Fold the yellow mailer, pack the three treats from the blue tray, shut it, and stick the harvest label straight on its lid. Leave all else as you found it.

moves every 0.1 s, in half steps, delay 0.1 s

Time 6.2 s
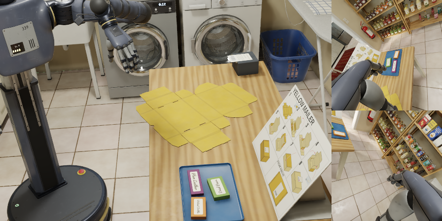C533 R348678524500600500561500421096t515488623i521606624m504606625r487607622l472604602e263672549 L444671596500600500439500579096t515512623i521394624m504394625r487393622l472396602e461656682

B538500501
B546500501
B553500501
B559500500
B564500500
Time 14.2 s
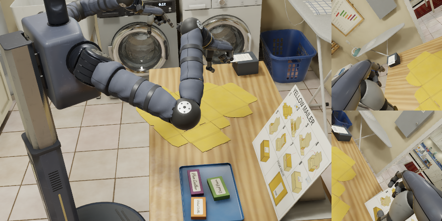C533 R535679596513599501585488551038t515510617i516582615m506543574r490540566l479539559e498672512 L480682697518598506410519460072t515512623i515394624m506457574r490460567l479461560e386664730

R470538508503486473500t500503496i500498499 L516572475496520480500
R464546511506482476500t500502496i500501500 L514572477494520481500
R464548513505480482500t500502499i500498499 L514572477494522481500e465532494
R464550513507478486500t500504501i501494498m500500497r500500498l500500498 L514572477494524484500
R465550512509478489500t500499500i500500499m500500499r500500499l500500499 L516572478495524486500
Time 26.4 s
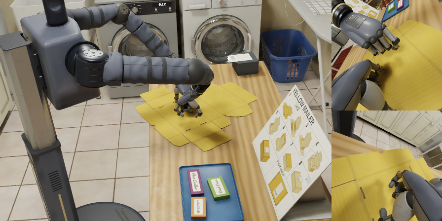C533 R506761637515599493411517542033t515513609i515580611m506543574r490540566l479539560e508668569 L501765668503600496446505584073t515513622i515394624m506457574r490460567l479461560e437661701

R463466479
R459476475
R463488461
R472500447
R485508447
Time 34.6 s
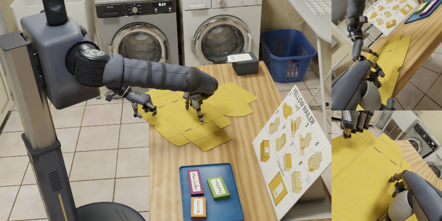C533 R511766652500600501453499588073t515485622i515604624m506543574r490540566l479539560e505676570 L459766649528596491410529532034t515487609i515420610m506457574r490460566l479461560e382691721

L510524505
Ri501487503 L511518506
L514512509
L518506511
L518500511i500500501
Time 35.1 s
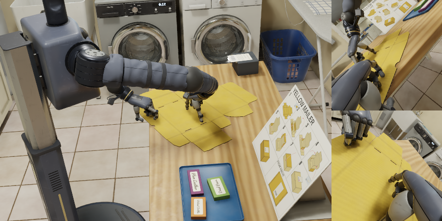C533 R511766652500600501453499588074t515485622i515604624m506543574r490540566l479539560e505676570 L460771650528596490410529533034t515487609i515420610m506457574r490460566l479461560e383693720

L511494506
Rt498508502 L505484503
L505476503
L507470505
L510466505t499499500
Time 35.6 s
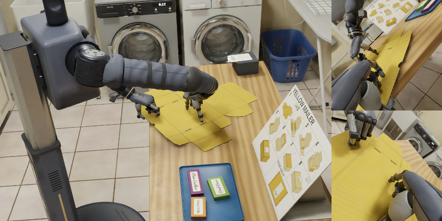C533 R511766652500600501453499588074t515485621i515604624m506543574r490540566l479539560e505676570 L462768651528596490410529533035t516487610i515420611m506457574r490460566l479461560e384691721

Rt497508501 L515462508
L521460511t499498499
L526460514
L533464519499504501500e526456514
L538468522497510503500t498498498e530452513
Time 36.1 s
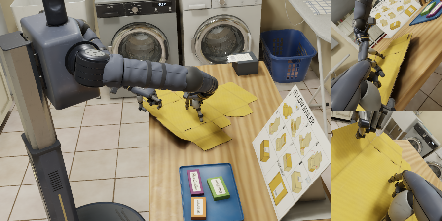C533 R511766652500600501453499588074t515485621i515604624m506543574r490540566l479539560e505676570 L465759653528595490410530532035t516488610i515420611m506457574r490460566l479461560e386684724

L545474524493518504500t498497498e535448512
L545482524491526505500
L547492526490528506500
L547502526490528506500
L545510527490528506500
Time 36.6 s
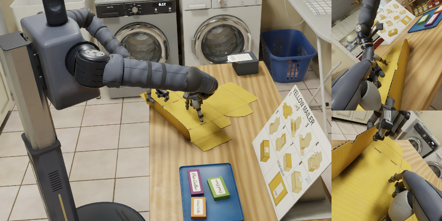C533 R511766652500600501453499588073t515486621i515604624m506543574r490540566l479539560e505676570 L475752658523595479416530546034t516487609i515420611m506457574r490460566l479461560e395672726

L542516527490526506500
L541522525491522505500
L537528524496516504500
L531530520
Rt498507502 L526528517t497500500
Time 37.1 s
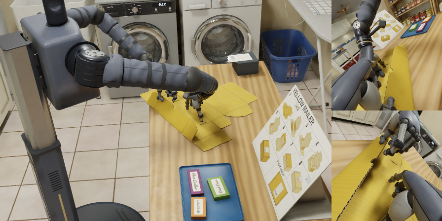C533 R511766652500600501453499588073t515486621i515604624m506543574r490540566l479539560e505676570 L484755663513594467426531560033t517486608i515420611m506457574r490460566l479461560e408669722

L518520511500502500500t495500501
L514518509t492500501
Ri502488503 L514518509500500500500
Lt490500502
Ri503488503 L512518508t489500502
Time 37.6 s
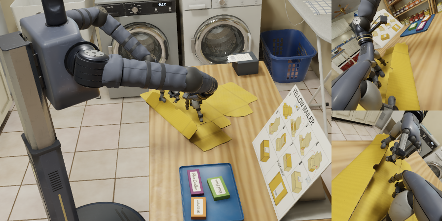C533 R511766652500600501453499588073t514485622i514603624m506543574r490540566l479539560e505676570 L486757664512594467427531561033t521486608i515420611m506457574r490460566l479461560e410670721

Rt500507501 L508514506t488500502
L494498500
L481484490500498500500t488500502
L470478487499486499500t491501501
R499530493 L457480487499476499500
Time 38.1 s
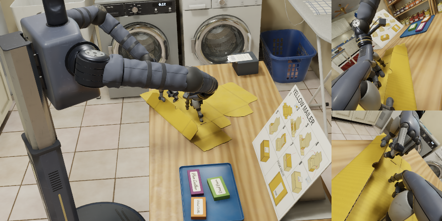C533 R512766652500600501453499588073t515486622i516604624m506543574r490540566l479539560e505676570 L484755663512594467426530560033t512486610i515420611m506457574r490460566l479461560e408668723

L443492499500472500500t499501500
L442502513500474500500
L450510522500482500500t502501500
L460512524499490501500t503501500
L468506521497496503500t504501500
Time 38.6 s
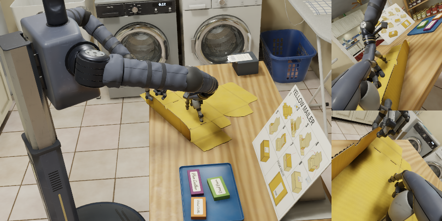C533 R512766652500600501453499588073t515486621i516604624m506543574r490540566l479539560e505676570 L470753663520594471415531542034t509487610i515420611m506457574r490460566l479461560e388672728

L470502521494500502500t504500499
Ri501487503 L469498522493502504500
L467498524493502504500
Rt497506501 L473498518494502502500t501500500
L479502513496502504500
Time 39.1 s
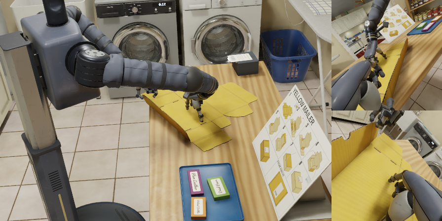C533 R512766652500600501453499588073t516486621i516604624m506543574r490540566l479539560e505676570 L460752669518593467414531540034t514487609i515420611m506457574r490460566l479461560e377670730

Ri500487503
L503502503499500501500
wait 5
Ri501487503
hold
hold
hold
L500506500
L500512500
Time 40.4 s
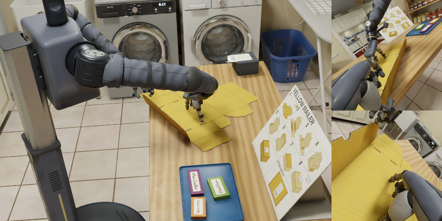C533 R511766652500600501453499588073t515486621i515604624m506543574r490540566l479539560e505676570 L456752670517592465414531540034t515487609i515420611m506457574r490460566l479461560e375668730

L514522509
L530528522
L543514531
L553498536
L559492533
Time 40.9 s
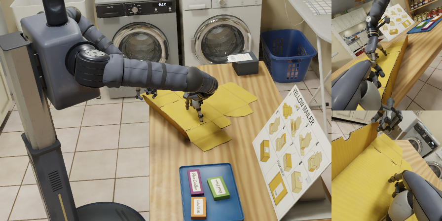C533 R511766652500600501453499588073t515486621i515604624m506543574r490540566l479539560e505676570 L461756673517592465414531540034t515487609i515420611m506457574r490460566l479461560e378671730

L561496529
L561500518
L561500502t499499500
L556500485500508500500
Ri502487503 L549498470500516500500
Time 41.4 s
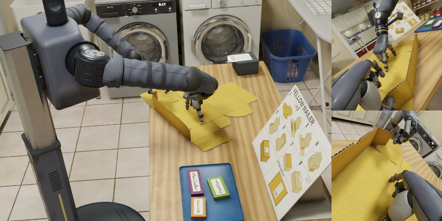C533 R511766652500600501453499588073t515486621i515604624m506543574r490540566l479539560e505676570 L474754679517592465414531540035t516487610i515420611m506457574r490460566l479461560e391669728

L534496454500524500500t499499499
L518492442500532500500
L498496435501534501500
L487498437500532500500
Ri501487503 L478504445500530500500
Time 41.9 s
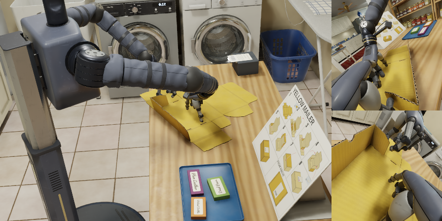C533 R511766652500600501453499588073t515486621i516604624m506543574r490540566l479539560e505676570 L482752667510592462424531557034t515487609i515420611m506457574r490460566l479461560e407666724

L474510456500526500500
L478512466499520501500
L482512476499516501500
L489508488499510501500
L497504497499504501500t501500501
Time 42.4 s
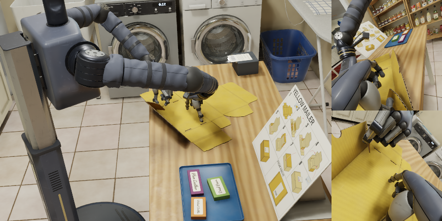C533 R511766652500600501453499588073t515486621i516604624m506543574r490540566l479539560e505676570 L475754653500592462441531574033t514486609i515420611m506457574r490460566l479461560e412666721

L503504500
L505502503
L514494522t501500500
Rt497507501 L520486544
L514486555
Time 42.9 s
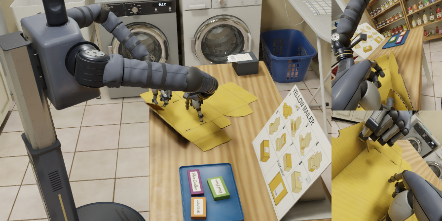C533 R511766652500600501453499588073t515486621i516604624m506543574r490540566l479539560e505676570 L475753654499592461442531575033t515486610i515420611m506457574r490460566l479461560e412666721

L504488555
L485488553
Ri501487503 L472486544
Ri500487503 L467486505501498501500
L469488468501496501500
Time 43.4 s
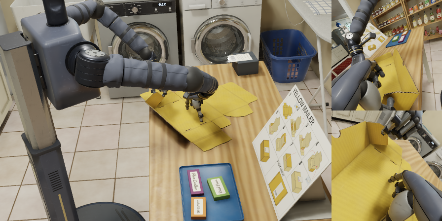C533 R511766652500600501453499588073t515486621i516604624m506543574r490540566l479539560e505676570 L472749668499592461442531575033t516486609i515420611m506457574r490460566l479461560e406661725

L483492469
hold
hold
hold
Ri501487503 Lt499500500
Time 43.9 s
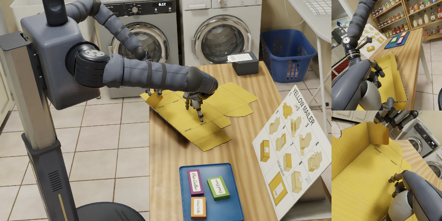C533 R511766652500600501453499588073t515486621i515604624m506543574r490540566l479539560e505676570 L468747663500592462441531574034t516486609i515420611m506457574r490460566l479461560e403659726

L504504502t499501500
L504506502
L505506503
hold
Ri502487503
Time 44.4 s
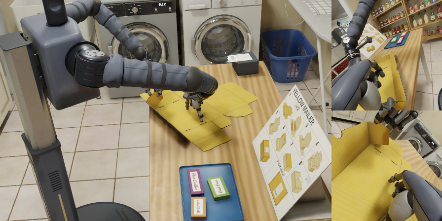C533 R511766652500600501453499588073t515486621i515604624m506543574r490540566l479539560e505676570 L468747663500592462441530574034t515487609i515420611m506457574r490460566l479461560e403659726

hold
hold
L494500487500498500500
L481494463500496500500
L482504452497488500500
L494526454497478500500
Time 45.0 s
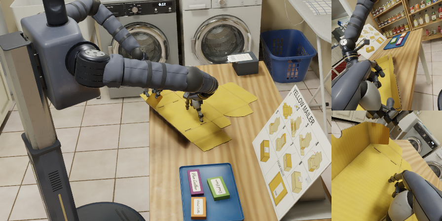C533 R511766652500600501453499588073t515486621i516604624m506543574r490540566l479539560e505676570 L465746657501593462439531573034t515487609i515420611m506457574r490460566l479461560e402658727

L504538465500476500500
Ri501487503 L506540476500480500500
L519526494500486500500
L540508515
L550496523
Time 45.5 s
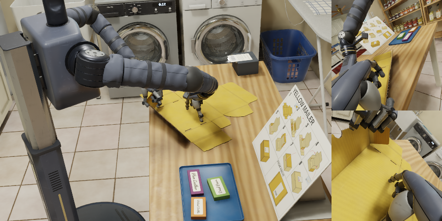C533 R511766652500600501453499588073t515486621i515604624m506543574r490540566l479539560e505676570 L467753651507592462427531561034t515487609i515420611m506457574r490460566l479461560e400669726

L545496524t500499500
L533500519
L519502510
L501502501
L485500498t499500500
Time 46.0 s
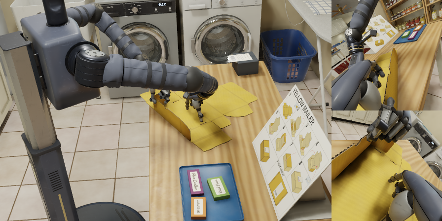C533 R511766652500600501453499588073t515486621i515604624m506543574r490540566l479539560e505676570 L475752655507592463427531561034t516487609i515420611m506457574r490460566l479461560e405667724

L472490501499502501500
L470476508499506501500
L476470518500506500500
Rt498506501 L484472527503502500500
L499484544504500499500
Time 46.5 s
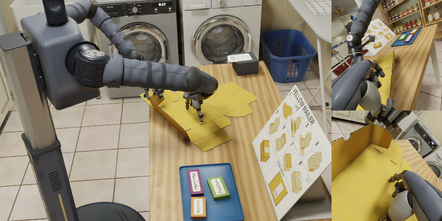C533 R511766652500600501453499588073t515486621i515604624m506543574r490540566l479539560e505676570 L467747657507593463429531563034t515487609i515420611m506457574r490460566l479461560e400662727

L520500559507500499500
L540518569509500498500
L555530574510500496500
L562538576511498498500
L565540576511498498500
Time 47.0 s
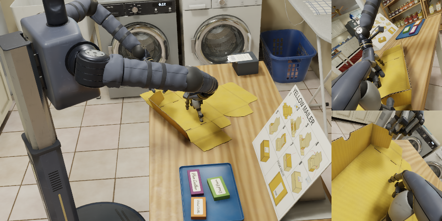C533 R511766652500600501453499588073t515486621i515604624m506543574r490540566l479539560e505676570 L475749674510595470430528565034t515487609i515420611m506457574r490460566l479461560e399659728

L565540576510498496500
L565540576510498496500
L563540575510498496500
L559538573510498496500
L553534566509498498500
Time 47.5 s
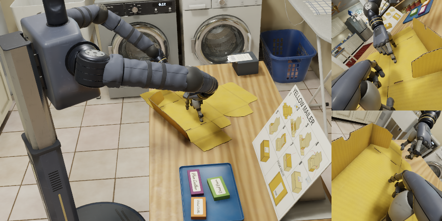C533 R511766652500600501453499588073t515486621i515604624m506543574r490540566l479539560e505676570 L491759694513597479429524567034t515487609i515420611m506457574r490460566l479461560e410667722

L546530555507500499500
L538526543507500499500
L529520536506498498500
L518512524
L509508510
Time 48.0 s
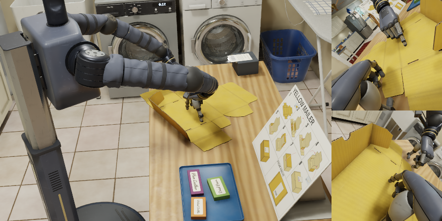C533 R511766652500600501453499588073t515486621i515604624m506543574r490540566l479539560e505676570 L501765707515598485429521568034t515487609i515420611m506457574r490460566l479461560e420677713

hold
Ri500487503
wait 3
L506510500501500501500
L507518499
L506522498
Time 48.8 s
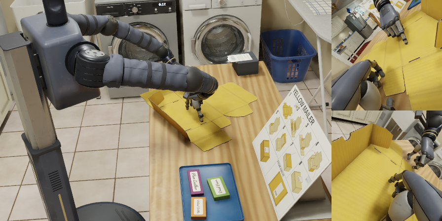C533 R511766652500600501453499588073t515486621i515604624m506543574r490540566l479539560e505676570 L501766707515598485429521567034t515487609i515420611m506457574r490460566l479461560e421678711

Ri501487503 L506520498
L507512496
L509512492
L511512488
L511512488
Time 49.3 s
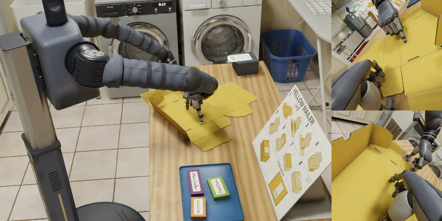C533 R511766652500600501453499588073t515486621i515604624m506543574r490540566l479539560e505676570 L502768706515598486429520568033t515486609i515420611m506457574r490460566l479461560e422680709

Ri502487503 L508510491t501501501
hold
Lt502501502
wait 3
Rt499506501
hold
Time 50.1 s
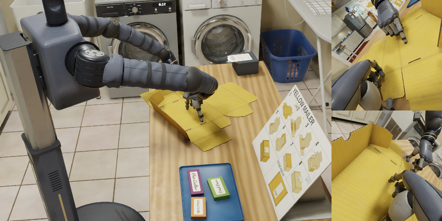C533 R511766652500600501453499588073t515486621i515604624m506543574r490540566l479539560e505676570 L503768705515598487429520568034t515487609i515420611m506457574r490460566l479461560e423680709

Lt503500501
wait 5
L504510496493500495500
L504508496489500491500
L502502496487502488500
L502492496484502485500t502500501
L503482495484500485500
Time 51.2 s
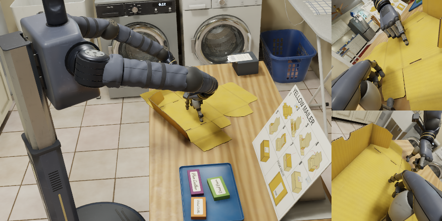C533 R511766652500600501453499588073t515486621i515604624m506543574r490540566l479539560e505676570 L503767705520596482431527567035t515487610i515420611m506457574r490460566l479461560e421682709

L506472492487500488500
L509464486t502498499
L514462482496500498500t502497499
L517462474t502496498
Ri500488503 L522466467499500501500t502496498
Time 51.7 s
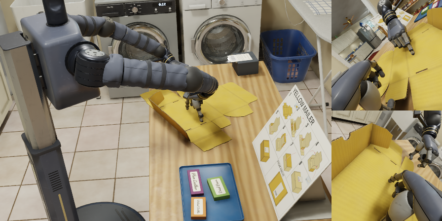C533 R511766653500600501453499588073t515486621i516604624m506543574r490540566l479539560e505676570 L504760703528592474434538565037t516489611i515420611m506457574r490460566l479461560e416679714

L525476462502500506500t502496498
Rt497507502 L528486459508500512500
Rt498506502 L528498456512500513500
L528508456512500513500t502500501
L531518457511500512500t501502502
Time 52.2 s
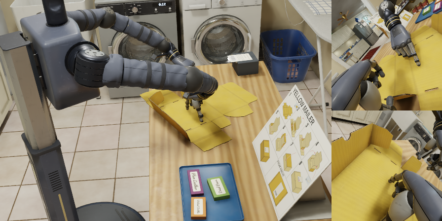C533 R511766653500600501453499588073t514485621i515603624m506543574r490540566l479539560e505676570 L509751695522595480431530566031t517484607i515420611m506457574r490460566l479461560e420669715

Rt499507502 L535528458508500512500t501503503
Rt499507501 L536534463t500504503
Ri502489503 L537526467501500501500
L533530471t499501501
Ri501488503 L530534474
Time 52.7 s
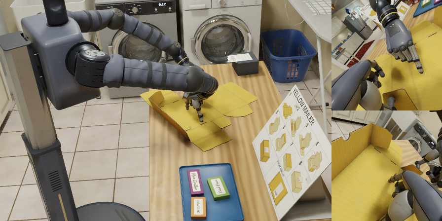C533 R511766652500600501453499588072t515486622i515604624m506543574r490540566l479539560e505676570 L517755684515598486430520568034t518487610i515420611m506457574r490460566l479461560e431670706

Rt498507502 L524538479t499500500
Rt499507502 L517538483
L512528489
L507516496
Rt498507501 L506510500t500499499
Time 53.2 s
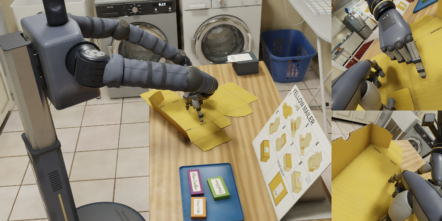C533 R511766653500600501453499588072t515486622i515603625m506543574r490540566l479539560e505676570 L522763678515598486430520568035t517487610i515420611m506457574r490460566l479461560e435678696

L504508502
L504508502
L503502503
L498482513
L490460525
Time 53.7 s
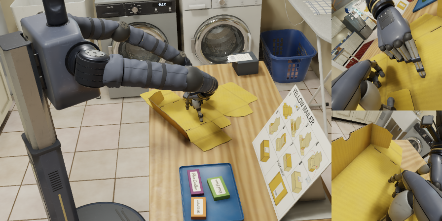C533 R511766652500600501453499588072t515486622i515604624m506543574r490540566l479539560e505676570 L522764678515598486430520568034t517487609i515420611m506457574r490460566l479461560e435679696

Rt498507502 L481454536
L470462542
L462476550t499500500
L456486553
Rt498507501 L458490543499502501500
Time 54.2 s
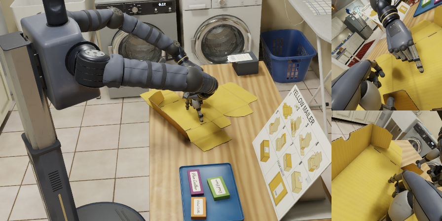C533 R511766653500600501453499588073t515486622i515603625m506543574r490540566l479539560e505676570 L514754687515598486429520568034t516486609i515420611m506457574r490460566l479461560e428668709

L461494529499504501500
L456492526500508503500
L447490531500508503500e461472532
L434494537500510503500e453476534
L425500542500510500500e445482535
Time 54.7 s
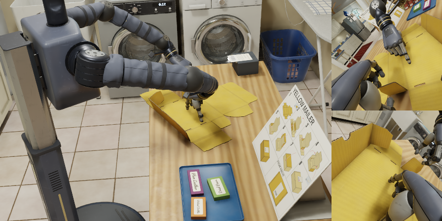C533 R511766652500600501453499588072t515486622i515604624m506543574r490540566l479539560e505676570 L501750696514598486432520571034t516486609i515420611m506457574r490460566l479461560e417662719

Rt498506501 L424518543500510500500e446498529
L428536540500510503500
L435550536500510503500
L443554535500510503500
L450548528500508503500
